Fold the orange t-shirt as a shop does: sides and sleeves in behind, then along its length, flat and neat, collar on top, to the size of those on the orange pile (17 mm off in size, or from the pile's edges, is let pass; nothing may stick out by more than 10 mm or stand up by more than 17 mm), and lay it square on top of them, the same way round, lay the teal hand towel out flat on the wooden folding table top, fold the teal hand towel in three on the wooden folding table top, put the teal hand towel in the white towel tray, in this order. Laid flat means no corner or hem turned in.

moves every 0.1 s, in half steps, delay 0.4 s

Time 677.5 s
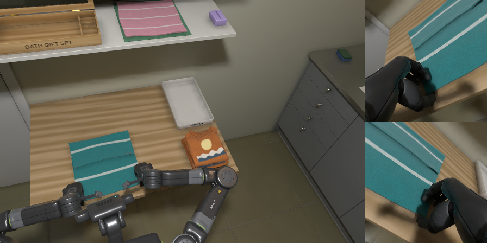C550 R472803410494600502463496593035t514522624i521572625m504572625r488572622l472575609e562770396 L412804385503600505536504407035t514478624i521429625m504428626r487428622l472426609e345773336

R500498500 L500498500
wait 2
L500500498
hold
L500498498
R500500498 L500498498
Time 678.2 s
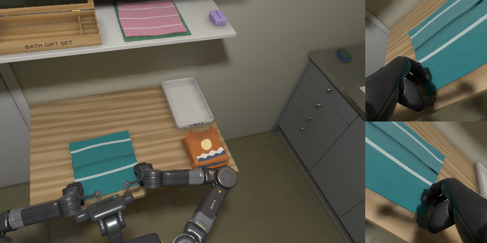C550 R472804410494600502463496593035t514522624i521572625m504572625r488572622l472575609e562770396 L412804386503600505536504407035t514478624i521429625m504428626r487428622l472426609e345773336

R502504498 L500502498
R502506498 L500504498
R502506498 L502506498
R500506498 L502504498
R500506498 L502506498
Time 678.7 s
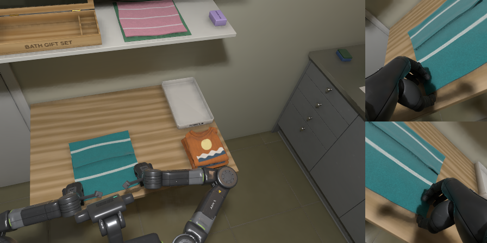C550 R472804411494600502463496593035t514522624i521572625m504572625r488572622l472575609e562770396 L411804386503600505536504407035t514478624i521429625m504428626r487428622l472426609e345774336

R500506498 L500506498502500500500m500501500
R499506496 L500506498
R499506496 L500506498
R500496498 L500498498i500499500
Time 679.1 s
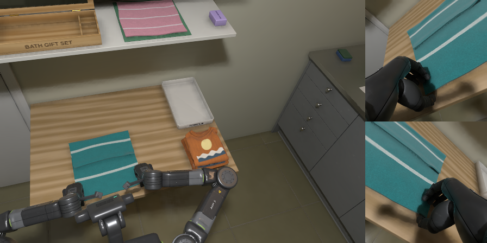C550 R472805410494600502463496593035t514522624i521572625m504572625r488572622l472575609e562771396 L412805386503600505536504407035t514478624i521429625m504428626r487428622l472426609e345774336

Rm501500501
Ri500499500m501499501
hold
hold
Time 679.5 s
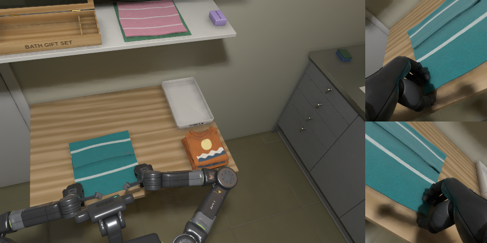C550 R472806410494600503463495593035t514522624i521572625m504572625r488572622l472575609e562771396 L411806386503600507536505407034t514478624i521429625m504428625r487428622l472426609e345775335

hold
R500500498
R500502498 L502502498
R500504498
Rm499501500 L502504498i500499501m501500500
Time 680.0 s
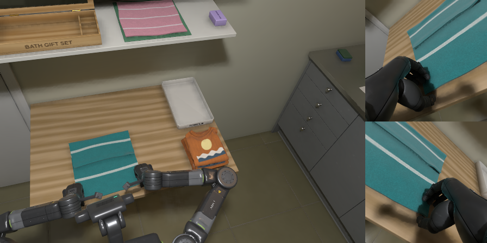C550 R472806410494600502463496593034t514522624i521571625m505571625r488572622l472575609e562771396 L411806386503600506536505407034t514478624i521429625m504429625r487428622l472426609e345775336

Rt501500500m499500500r500497500l500496500 Lt501499500i500499500m500501500r501504500l500504500
R500504500498500500500t501507499i500497499m500498499r500494500l500493500 L500504500t501493499i500503500m500502500r501506500l500506500
Rt500504500i500497500m500497500r500497500l500497500 L498504502t501485497i500507498m500504499
R500504502t500507499i500497500m500499500r500497500l500497500 L498504502t502476493i500512497m500507498r500503500l500503500
R500502500t501516496i500491498m500496499r500498500l500498500 Lt502480494i499511497m500507498r500503500l500503500
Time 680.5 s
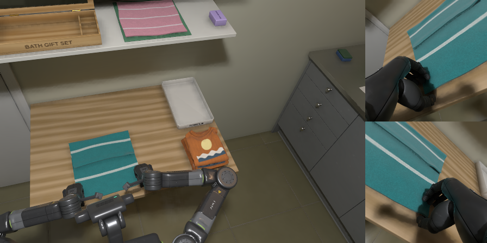C550 R472806410494600503463495593034t515522624i521571625m504571625r488572622l472574609e562771396 L411806386503600507536505407035t515478624i521428626m504428625r487428622l472426609e345775336

R500504500t503527491i499485496m500492499r500497500l500497500 L500502500t502482493i499512497m500508499l500503500
R500504502t503523491i499485496m500492499r500497500l501497500 L498502502i499510497m500506499r500504500l500504500
R498502502i500490497m500493499r500496500l501496500 L498502502t501491496i500509498m500505500r500504500l500504500
R498502502t501511495i500490497m500495499r500496500l500495500 L498502502t501490496i500510498m500504500
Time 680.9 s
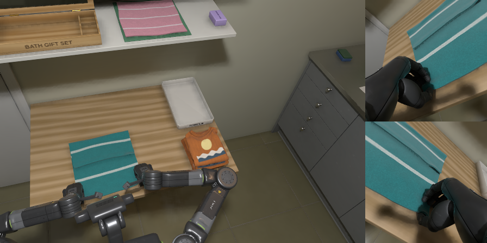C550 R472806411493600502463495593025t515529623i521568625m504569624r488567622l472569609e562771396 L411806386503600507536505407009t516459620i521437623m504434623r488434622l472432609e345775336

R498504502t500510496m500496499r500496500 L498504502t501491497r500503500l500503500
Rt500512495i499489497m500495499r500497500l500497500 L499504504t501488495i500511497m500504499r500503500l500503500
R500504502r500497500l500498500 Lt501489496i500510497r500503500l500503500
R501504504t501513494i500488496m501495499l500498500 L497504505t501487494i499512496m500504499
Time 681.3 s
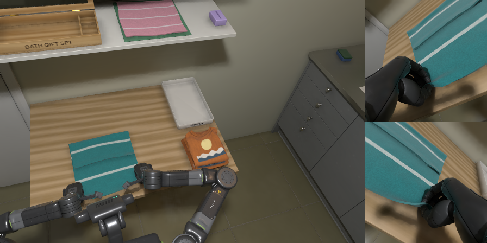C550 R471806412493600502463496593000t517545618i521560623m504561623r488563622l473565609e562772397 L411806387503600506536505407001t517455619i520439623m504439623r488438622l472436609e345775335

R499504504t501514494i500487496m501495499r500498500l500498500 Lr500502500l500502500
Rt501515494r500498500 L497504503t501484493i499513496m501505499
R498504502i499486495m500496499r500498500l500498500 L498504502t501483493i500514496
R501504504500502500500t500516493m500496499r500498500l500498500 L498504502t502483492i500514495r500501500
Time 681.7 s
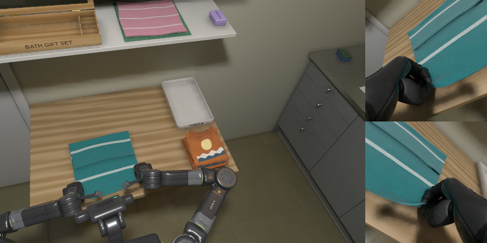C550 R471806412493600502462496593000t518545619i520559624m504559623r488558622l472560609e562772397 L411806387503600507536505407000t517455620i521440624m504442623r488442622l472440609e345776336

R501506504t500516492i499485495m500496499r500498500l500498500 L498504502t502482491i499516494m500505498r500502500l501502500
R501504504t500517492m500496499 L498504502m500506498
R501504504i499484494l500499500 L497504505
Rm500496499r500499500l500498500 Lt502482491l500501500
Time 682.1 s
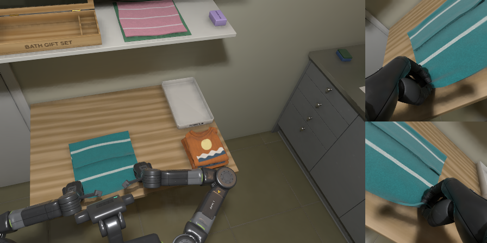C550 R471806413493600502462496593000t518546620i521559624m504556623r488556622l472558609e561772397 L411806388504600507536505407000t517455620i521440625m505443624r488443622l472442609e345776335

R500504502t500518491i499483494 Lt502481491
Rr500499500 Lr500501500
Rr500499500
Rt500519491m501496499r500498500 Li500517494
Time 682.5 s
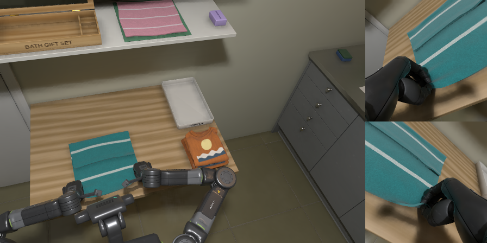C550 R470806413493600502463495593000t518546620i521559625m504554623r488554622l472556609e561772397 L410806389504600506536505407000t517455620i520440625m504444624r488445622l473444609e345776336

Rl501499500 Lm500506498
hold
Rt500520490i498482493 Lr500501500l500501500
Rm500496498l500499500 L500502500t502480490
R502500500i499482493 L500498500i499517493
R502492502r500499500 L498490500
R500484502 L498484502
R500478502 L498478502m500506497
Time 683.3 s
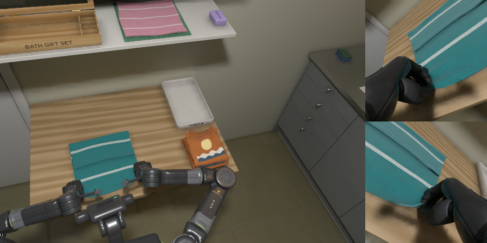C550 R470806414493600502463495593000t518546621i520559625m505553623r488552622l473554609e561772397 L410806389504600507536505407000t517455621i521440625m504445624r488447622l472445609e345776335

R498474502t501520490m500495498 L498476502l500501500
R499474504i498482493 L497474505500500502500i499518493
R495474507 L495474507t502480490
R496474509t501521490l500499500 L496474509
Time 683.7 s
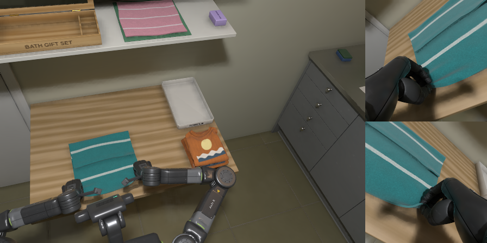C550 R470804414493600502463496593000t518546621i521558625m504553623r488551622l473553609e561771397 L410804390503600506536504407000t517455621i521440625m504445624r488447622l472445609e345775336

R495472513i501481492r500499500 L496474511
R493472516t502521489m501495498 L495472515502500500500t502479490r500501500
R492470520t501521489i500480492l500499500 L492470520
R491470524r500499500 L491470523
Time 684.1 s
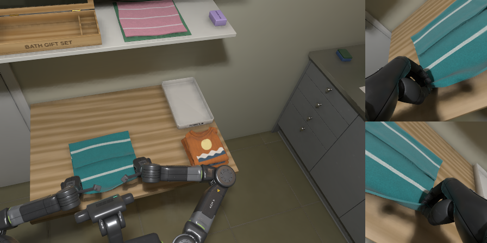C550 R470800416493600502463496593000t517546621i519558626m504552623r488551622l473553609e560769398 L409799391503600506536505407000t517455621i520440625m504445624r488447622l472446609e345773337

R490470529i495481492m500495498 L487470527
R486472532502502500500 L488470531i500519493m501507497
R487476534 L486474532
R487480534500502500500i498480492m501495498l500499500 L486480532l500501500
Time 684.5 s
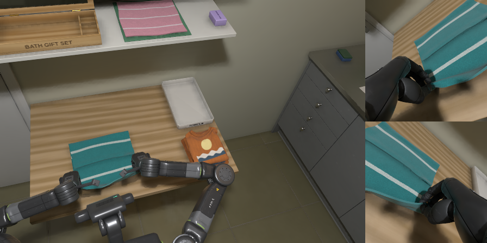C550 R468794419493600502463496593000t519548621i525557626m504552624r488550622l472552609e558767398 L408794394503600507536505407000t516454621i520440626m504445624r488448622l472446609e346770337

R487482536 L485484534500500500500t502478489i498518493r500501500
R487484536 L487484536498502500500e506492507
R486486538498500498500t502521489r500499500 L486486538e508490509
R486488538498502498500 L486488538498500498500i498519493m500507497
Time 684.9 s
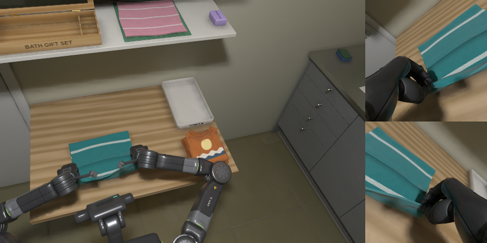C550 R466790426494600502464495593000t517548621i521558626m504551624r488549622l472552609e555765400 L406789400503600506536505407000t517455622i522441626m504445624r488448622l472446609e347768338

R484490538m500494497 L484490538l500501500
R484492540498502500500 L484492538m501508497r500501500
R485494542i497479491 L484494540498500500500t502477488i498519492
R484496540498502498500 L484496540l500501500
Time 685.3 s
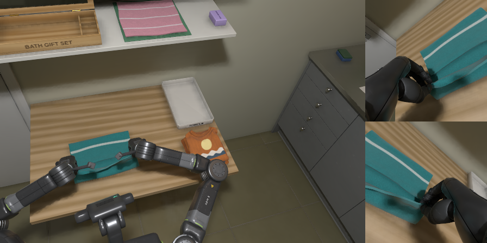C550 R463787433494600501464497593000t517548621i523558627m504551624r488549622l472551609e551764401 L403787408503600505535504406000t517454622i522441626m504445624r488449622l472447609e348767340

R484500540 L484500540498500498500
R484504540i491484493l500499500 L484504538
R484510540498500500500 L484510538
R484512540 L484512538498500500500
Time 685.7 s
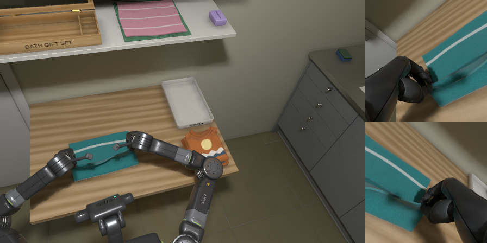C550 R460786441495600499465499594000t518549621i527555626m503551624r488548622l472551609e546763403 L400786416504600503535502406000t516455622i521442626m505446625r488450622l472448609e350767342

R486514540498502498500t504519490i498481492 L484514538
R486516540 L484514538498502498500
R488516537 L483516536e511504512
R488516537500502500500r500499500 L485516534
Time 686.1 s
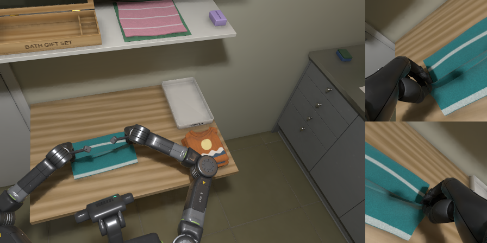C550 R457787448495600498466500594000t514550620i522556626m503552624r488548622l472550609e540763405 L397787423505600502535500406000t516455622i521442626m505447625r488450622l472449609e352767345

R487516536498502500500 L487516534498500500500
R487518534 L486518532
R489520533498500498500 L486520532498500498500
R490520531498500498500 L488520529
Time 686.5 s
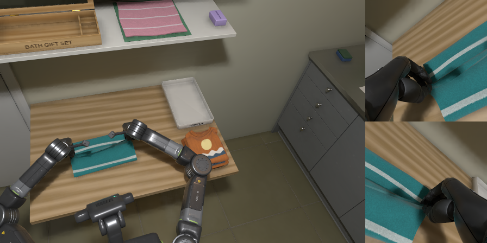C550 R454791457496600496466502594000t513551620i520557626m503552625r488548622l472550609e535764406 L393790431505600500534498406000t516455622i521442626m505447625r488450622l472449609e354769347

R490518529 L487518527498500498500
R491516526498502500500 L489516525
R493516524 L491516523498500500500
R492514520 L492514518
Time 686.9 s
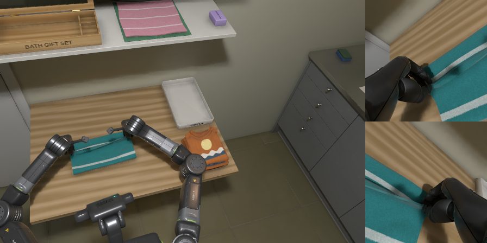C550 R451795464497600494467505594000t513551620i520557626m503552625r488547622l472550609e529766407 L391794438506600498534496406000t516455622i521442626m505447625r488450622l472449609e357770350

R494512518500500498500 L491512516498500500500
R495510515498500498500 L493510514
R497508515 L493508514
R497508513 L494508511500500500500
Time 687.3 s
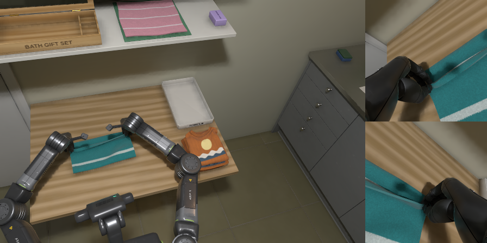C550 R449798469497600493468506594000t513551620i520557626m503552625r488547622l472550609e524767407 L389798443506600497534495406000t516455622i521442626m505447625r488450622l472449609e360771353

hold
R500500502 L498500500
hold
hold
